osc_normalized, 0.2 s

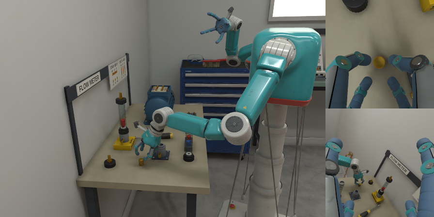R 343 -10 566, 29 95 -7, 89 -30 -34, 126, tips 0 -73 123, 72 0 123, 0 72 123, -72 0 123. L 497 475 64, 46 4 -89, 67 -67 32, 38, tips 0 26 123, 26 0 123, 0 -26 123, -26 0 123. Base. Camera -10 1284 628, 42 -84 -35, -90 -44 -2

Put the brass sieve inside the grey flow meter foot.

[0.000, 0.000, 0.000, 0.000, 0.000, 0.000, -1.00, 0.000, 0.000, 0.000, 0.000, 0.000, 0.000, 0.000, 0.000, 0.000, 0.000, 0.000, 0.000, 0.004, 0.000, -0.022, 0.000, 0.000, 0.000, 0.39, 0.000, 0.000, 0.000, 0.000, 0.000, 0.000, 0.000, 0.000, 0.000, 0.000, 0.000, 0.000, 0.000, 0.000, 0.000]
